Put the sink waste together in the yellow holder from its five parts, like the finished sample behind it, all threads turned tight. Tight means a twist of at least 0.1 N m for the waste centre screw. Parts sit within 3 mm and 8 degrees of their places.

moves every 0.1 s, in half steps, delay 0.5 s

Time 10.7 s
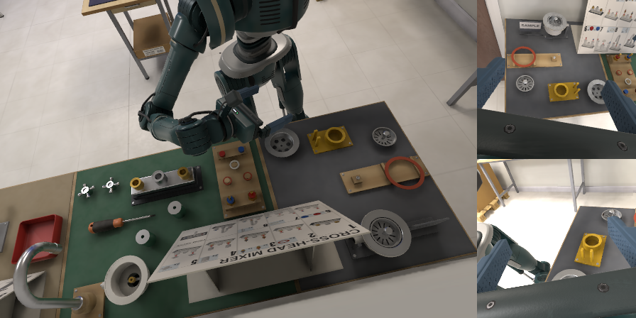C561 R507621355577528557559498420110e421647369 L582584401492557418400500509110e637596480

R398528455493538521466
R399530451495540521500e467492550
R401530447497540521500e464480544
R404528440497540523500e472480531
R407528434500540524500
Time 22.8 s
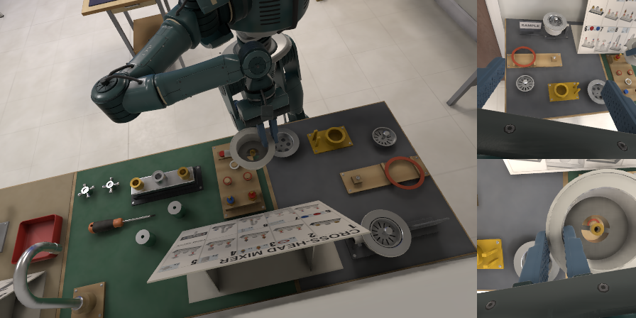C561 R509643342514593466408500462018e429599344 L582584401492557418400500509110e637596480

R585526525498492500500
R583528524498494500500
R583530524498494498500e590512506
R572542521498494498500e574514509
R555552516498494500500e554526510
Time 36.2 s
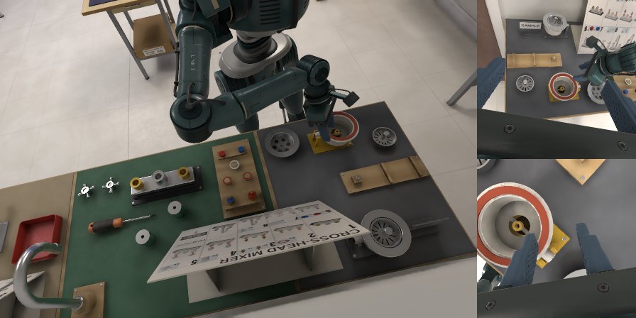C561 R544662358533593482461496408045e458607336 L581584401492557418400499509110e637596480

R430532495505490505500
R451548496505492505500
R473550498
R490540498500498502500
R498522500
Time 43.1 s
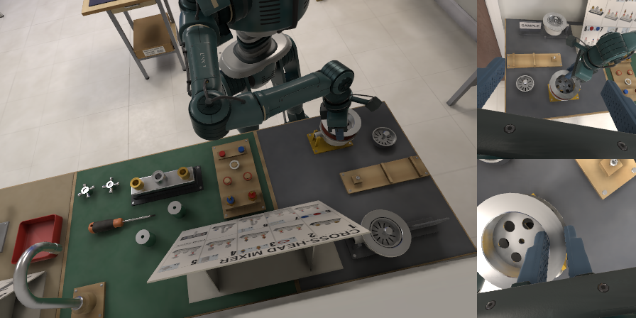C561 R557666358527596492476498403020e473607336 L582584401492557418400500509110e637596480

R500508500
hold
hold
hold
R500500500498500500514
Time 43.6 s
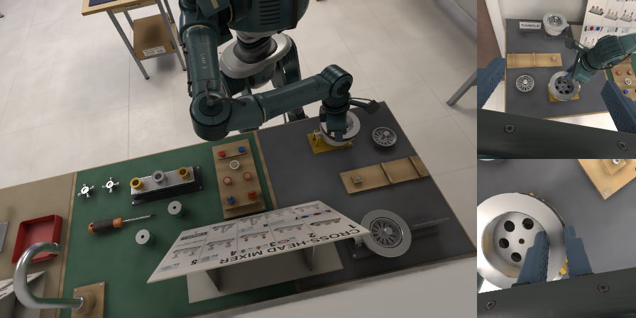C561 R557669358527596492476499403020e473608336 L582584401492557418400499509110e637596480

hold
hold
hold
hold
hold
R500478500
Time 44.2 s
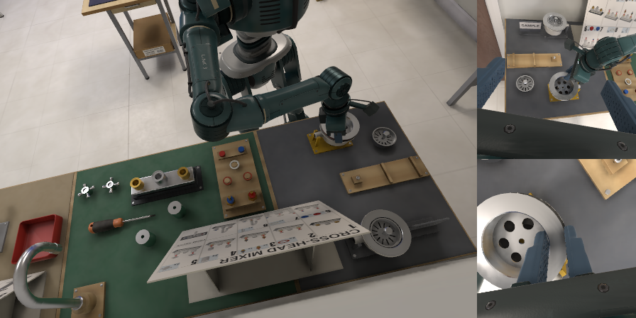C561 R557670358527596491476498403026e473608336 L581584401492557418400500509110e637596480

R501460496502498500492
R512462470503488508500
R524474444505476517500
R533486426505468521500
R536496420504466524500
R534506422502466524500
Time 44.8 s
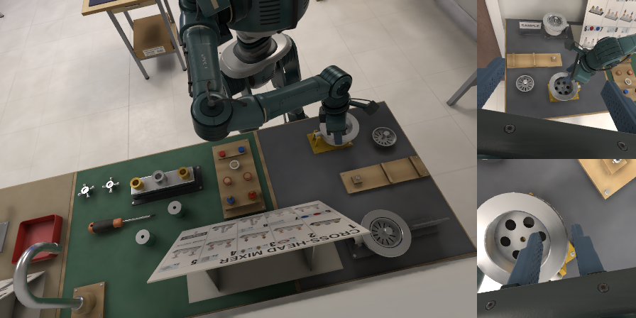C561 R557667358527596491476498403033e473606336 L582584401492557418400499509110e637596480

R531518426501468522500
R520540446500476516500
R511558468500484510500
R504556485497492505500
R501542496
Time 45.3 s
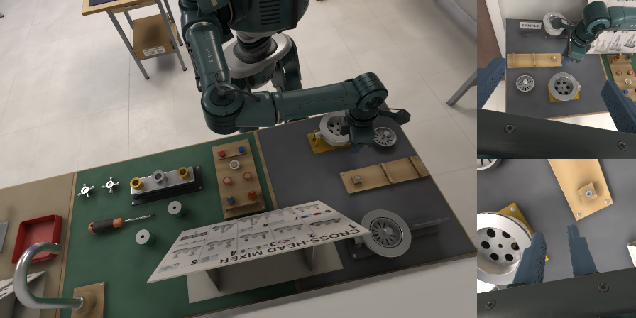C561 R565663341511599499501499400026e486603339 L582584401492557418400500509110e637596480

R500524498498498500500
hold
R500502500
hold
R500502500
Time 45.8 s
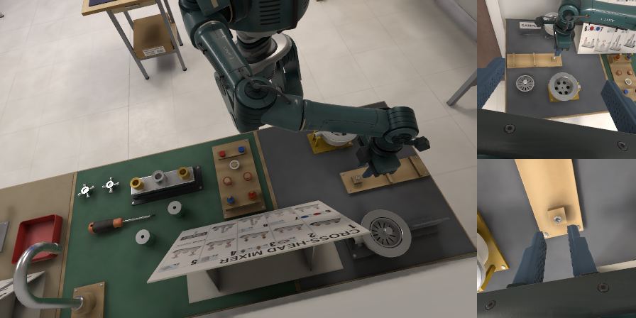C561 R569674331500600500518500402026e496608343 L582584401492557418400500509110e637596480

R498510500500502500500
R498520500
R498526500
R500530500
R500526500
R500520500
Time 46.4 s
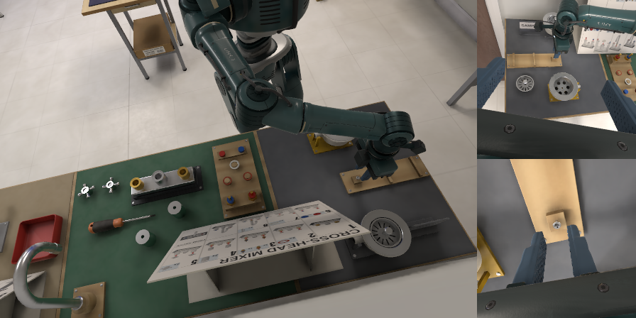C561 R569677330500600500518500402026e497609343 L581584401492557418400500509110e637596480

R500510500
hold
hold
R500500500500500500482
hold
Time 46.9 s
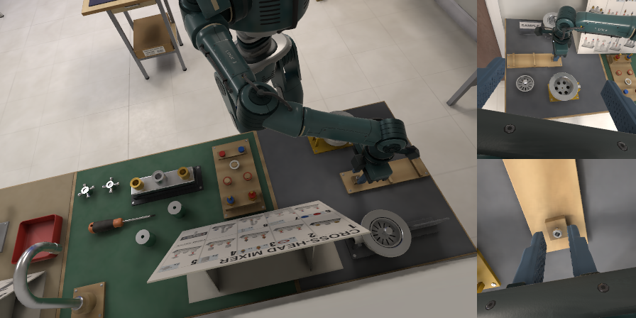C561 R569684331500600500517500402026e497613344 L582584401492557418400499509110e637596480

hold
hold
hold
hold
hold
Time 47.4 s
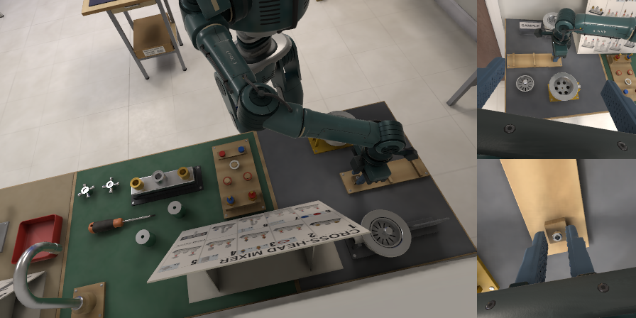C561 R569685331500600500518500402014e497613344 L582584401492557418400500509110e637596480

hold
R500484500
R500466500
R500450500
R500442502
R499436504
R498434510500496500500
R495438531500488500500
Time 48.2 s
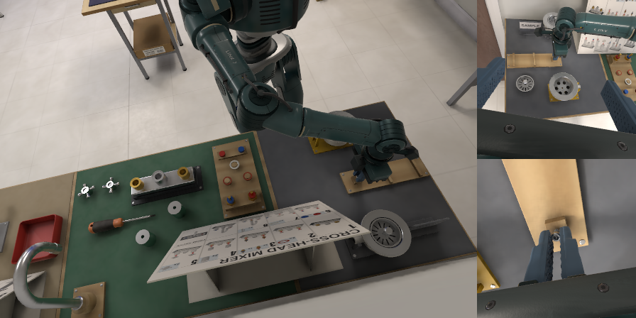C561 R569681331500600500518500402010e497611344 L582584401492557418400499509110e637596480

R489448556502480500500
R482470580502472502500
R479490596500466502500
R478502603500464500500
R478504603502464500500
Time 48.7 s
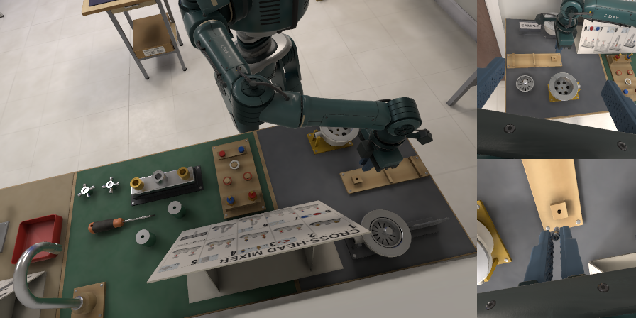C561 R568664334500600499522499402010e494602341 L582584401492557418400499509110e637596480

R480518590502468502500
R483534575500472502500
R491542544500482502500
R497542517502492502500
R500526502502498500500
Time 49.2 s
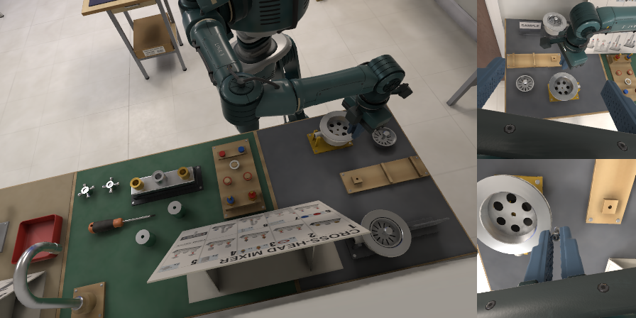C561 R562660359501600500550499414010e490600340 L582584401492557418400499509110e637596480

hold
hold
hold
R500502498
R500506498
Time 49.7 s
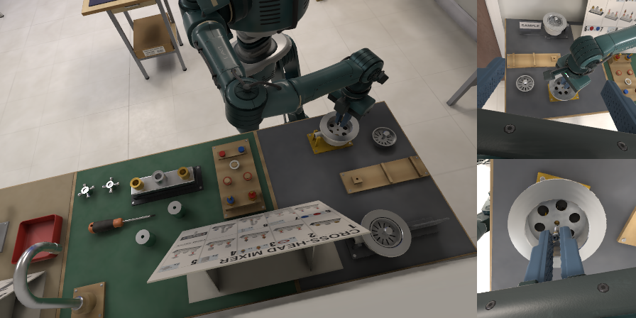C561 R560669370500600500562500422010e491605341 L582584401492557418400499509110e637596480

R500510498
R500510498
R500512500
R500512500
R500510500
R500510500
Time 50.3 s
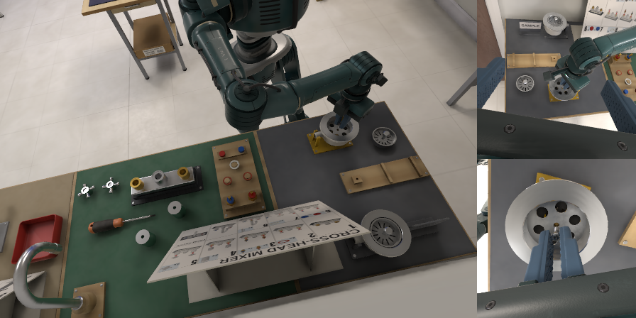C561 R560670370500600500562500422010e491606341 L581584401492557418400500509110e637596480

R500512500
R500512500498500500500
R500512500
R500500500500500500500
hold
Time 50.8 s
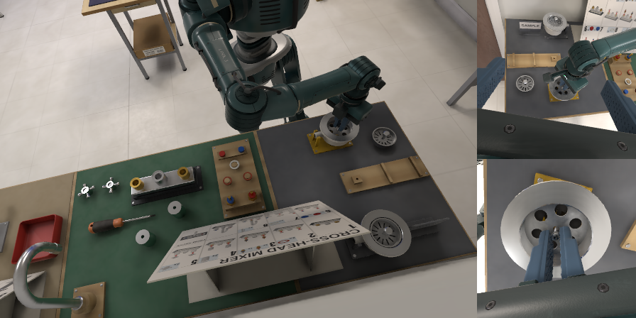C561 R560673369500600500562500422010e491607341 L582584401492557418400500509110e637596480

hold
hold
hold
hold
hold
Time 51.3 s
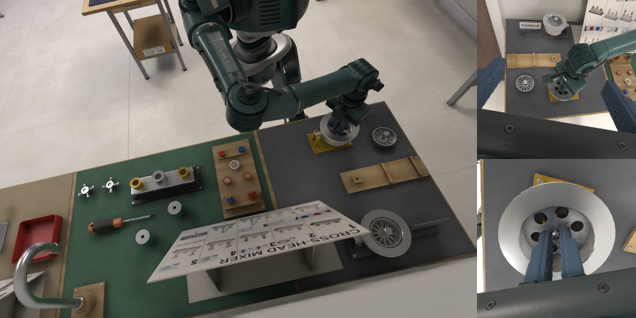C561 R560675369500600500562500422010e491608341 L582584401492557418400499509110e637596480

R498500500
hold
R498502500
R498506500
R500508500
R500508500
hold
R500500500
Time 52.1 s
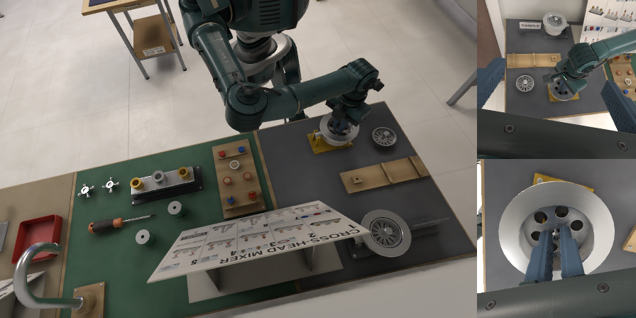C561 R559675369500600500562500422010e491608341 L582584401492557418400500509110e637596480

hold
hold
hold
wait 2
R500498502500546498500
R500498502498594498500
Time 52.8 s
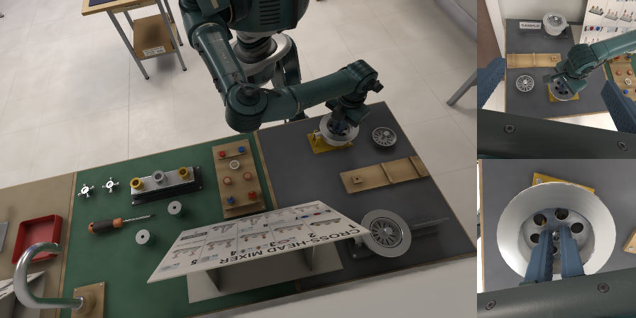C561 R559676369500600500562500422010e491609341 L582584401492557418400499509110e637596480

R500498500498614498500
R500498500500614498500
R500498500500614498500
R500500500498614498500
R500500500498612498500
R500500500498612498500
R500498500498614498500
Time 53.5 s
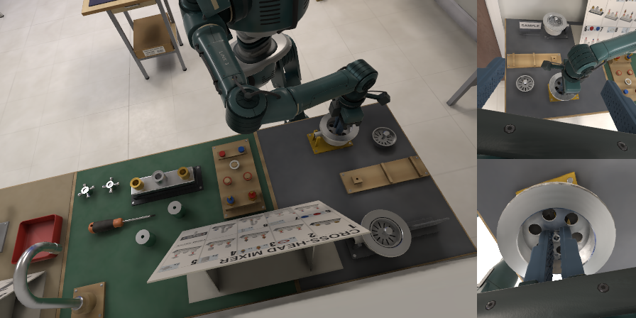C561 R559675369500600500489500401010e491611341 L582584401492557418400499509110e637596480

R500498502498614498500
R500500502498614498500
R500500500498614498500
R500500500498614498500e498510502
R500500500498606498508
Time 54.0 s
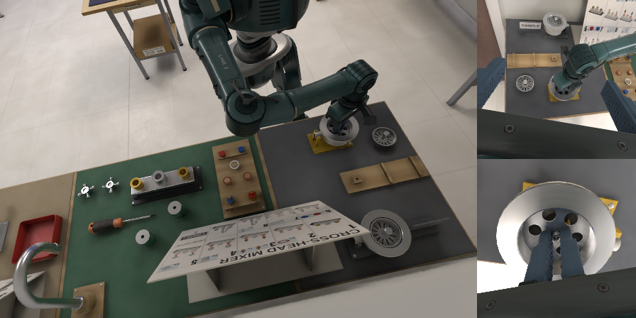C561 R559675369500600500408500462010e490615342 L582584401492557418400500509110e637596480

R500500500500568498500
hold
hold
R500500502500492500500
R500500502500450502500
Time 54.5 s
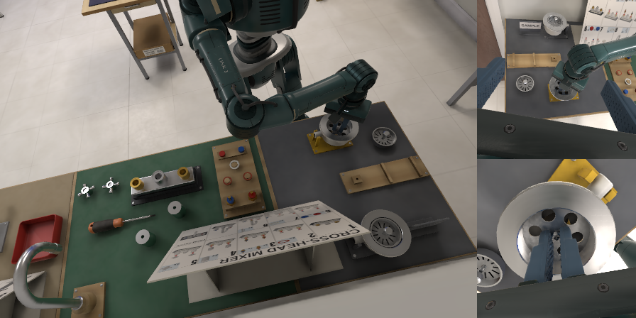C561 R559675369500600499421500561012e490619343 L582584401492557418400499509110e637596480

R500500500500406502500
R500500498502386502500
R500498498502382502500
R500498500502380502500
R500500500500382502500
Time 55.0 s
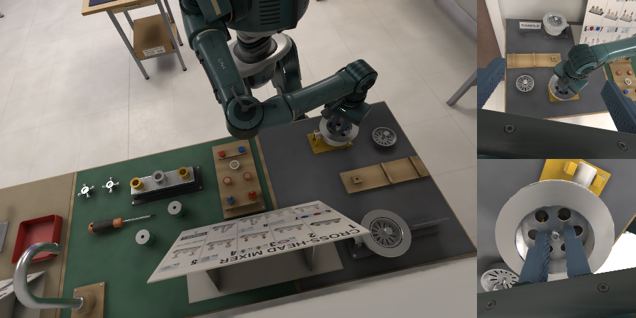C561 R559675370500600500418500557018e490619343 L581584401492557418400500509110e637596480

R500500500500382502500
R500500500502382502500
R500500500502382502500
R500500498500382502500
R500500500500380502500
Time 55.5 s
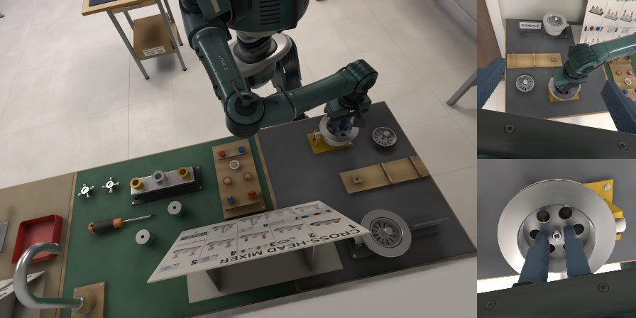C561 R559675369500600500412500453018e490614342 L582584401492557418400500509110e637596480

R500498500502380502500
R500500500503382504500
R500500500501382504500
R500500500502382502500
R500500500502382502500
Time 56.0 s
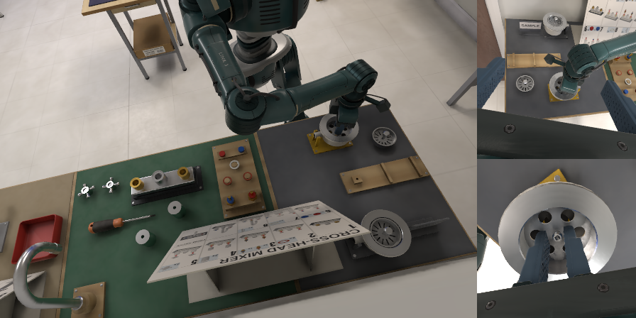C561 R559675369500600499505499400018e491611341 L582584401492557418400500509110e637596480

R500500498502382502500
R502500500500382502500
R500500500500380502500
R500500500501382504500
R500500498501382504500
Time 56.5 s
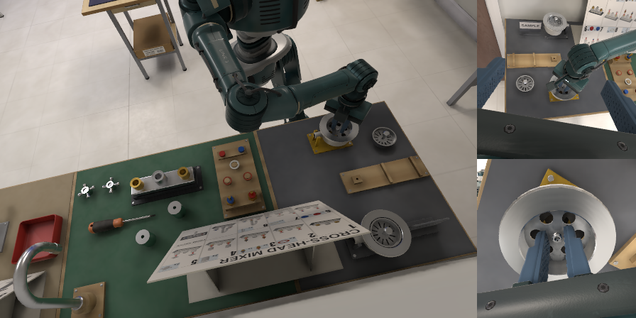C561 R559675369500600500592500461018e491608341 L582584401492557418400500509110e637596480

R500498500502390502500
R500498500502432502500
R500500500
hold
hold
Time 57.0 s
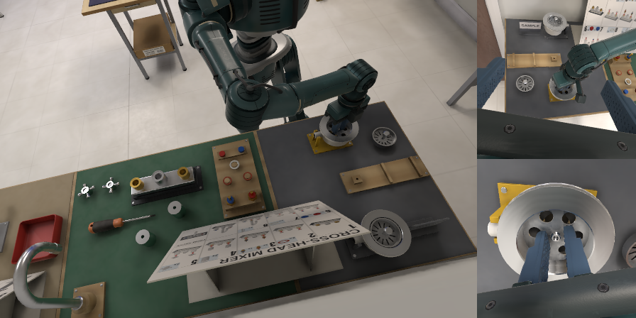C561 R559675369500600499575501566018e492605341 L582584401492557418400500509110e637596480

R500500500500500500490
hold
hold
hold
R500500500500526500500
R500500500498574498500e500500500
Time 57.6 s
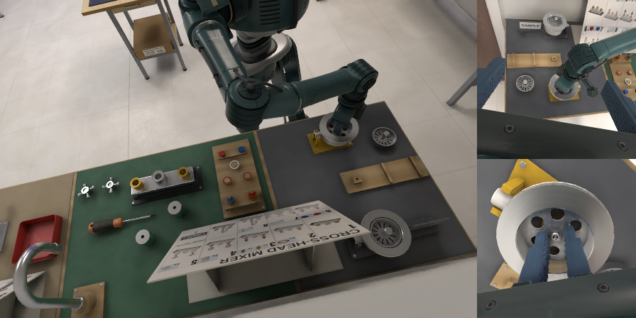C561 R559675369500600500552500585018e492605341 L582584401492557418400500509110e637596480

R500500500498608498500
R500500500499618496500
R500500500499618496500
R498500500498618498500
R500502500498620498500
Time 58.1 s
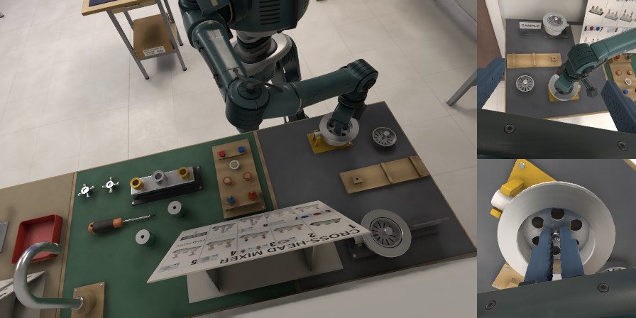C561 R559675369500600500565500576010e492605341 L582584401492557418400500509110e637596480

R500502502500618498500e500502500
R500502502499620496500
R500502500498620498500
R500502500498618498500
R500502500497618496500
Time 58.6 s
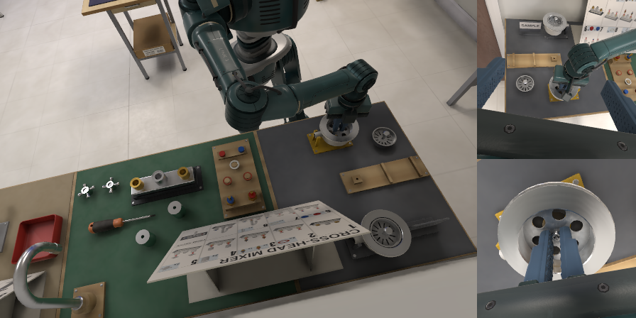C561 R559675369500600499597500477010e491608341 L582584401492557418400499509110e637596480

R500502500499618496500
R500502500500620498500
R500502500498618498500
R500502502498618498500
R500502502498618498500
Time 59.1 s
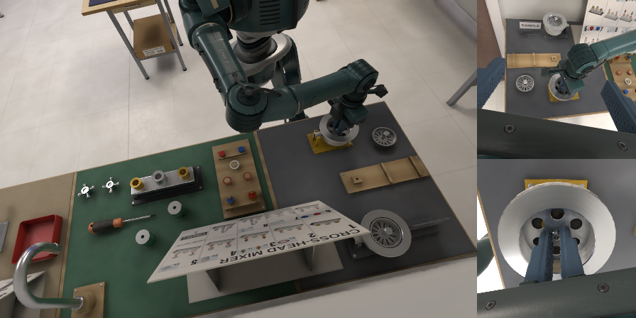C561 R559675369500600500521500402010e491610341 L581584401492557418400500509110e637596480

R500502500498616498500
R500502500498618498500
R500502500499618496500
R500502500499618496500
R500502500498618498500
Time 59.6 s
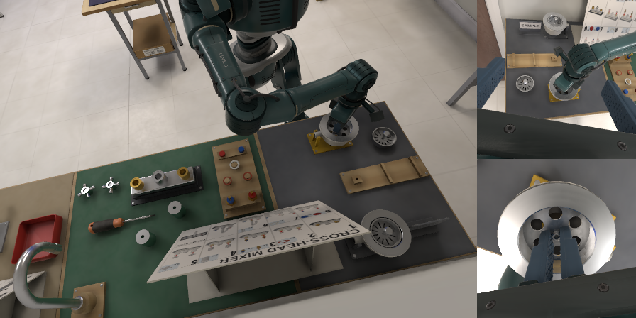C561 R559675369500600500421500439010e490614342 L581584401492557418400500509110e637596480

R500502500498592500508
R500502500500544500500
hold
hold
R500500500500474500500
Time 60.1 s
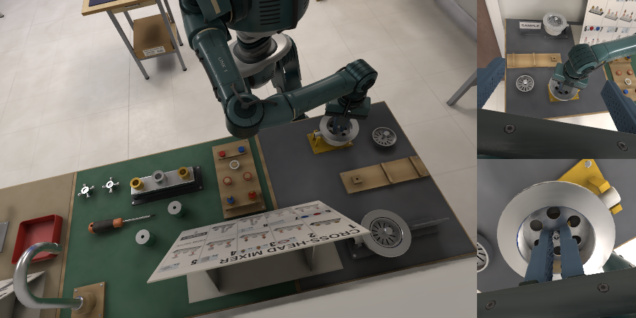C561 R560675369501600500410501544010e490618342 L581584401492557418400500509110e637596480

R500500500500426502500
R500500500502392502500
R500500500502382502500
R500498500500384502500
R500498500502382502500
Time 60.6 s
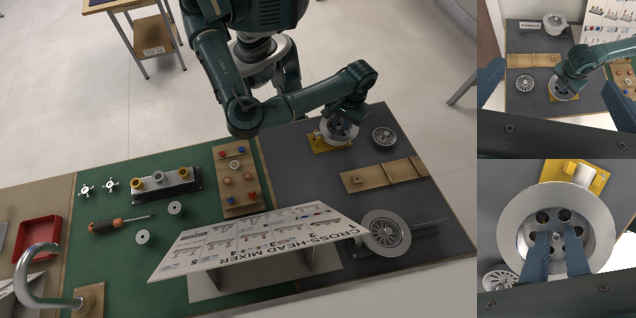C561 R560676369500600500426500567018e490619343 L582584401492557418400500509110e637596480

R500500500502380502500e501478496
R500500500502382502500
R500500500500382502500
R500500500500380502500
R500500500502382502500
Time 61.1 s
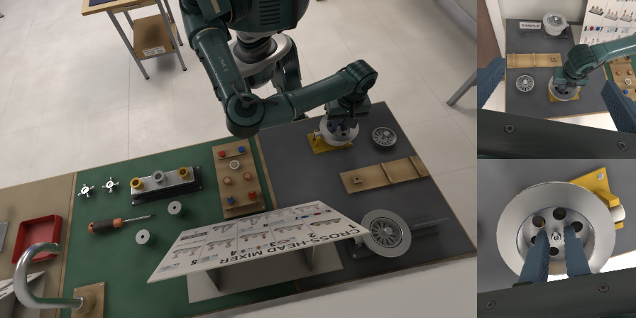C561 R559675369500600500404500474018e490615342 L581584401492557418400500509110e637596480

R500500500502384502500
R500500498502384502500
R500498500500380502500
R500498500500380502500
R500500500501380504500
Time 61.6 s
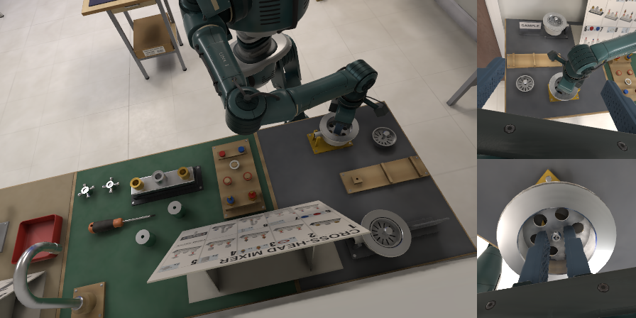C561 R559675370500600500483500402018e491611341 L582584401492557418400500509110e637596480

R500500500503384504500
R500500500502382502500
R500500498500382502500
R500500500500382502500
R500500502503382504500
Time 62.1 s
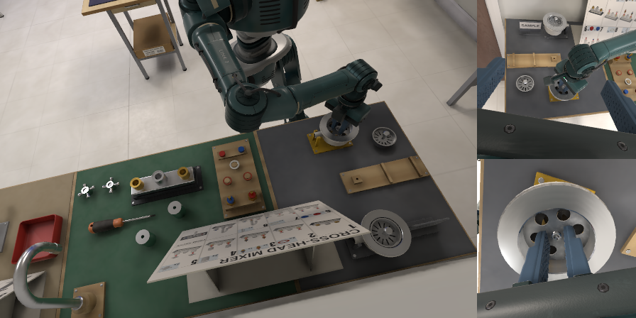C561 R559675369500600500581500441018e491608341 L582584401492557418400500509110e637596480

R500500500503380504500
R500500498500408502500
R500500498500458500500
R500500500500488500500
hold
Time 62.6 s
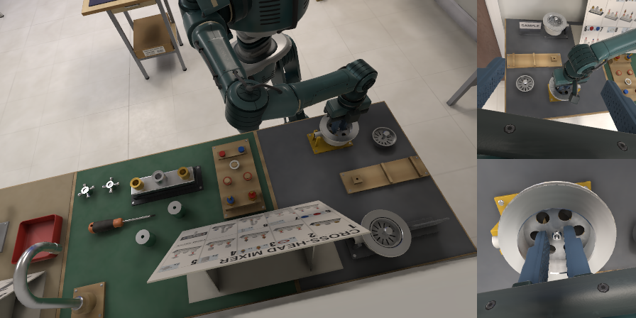C561 R559675370500600500588500547018e492605341 L582584401492557418400500509110e637596480

hold
R500500500500502500491
hold
R500500502500500500500
hold
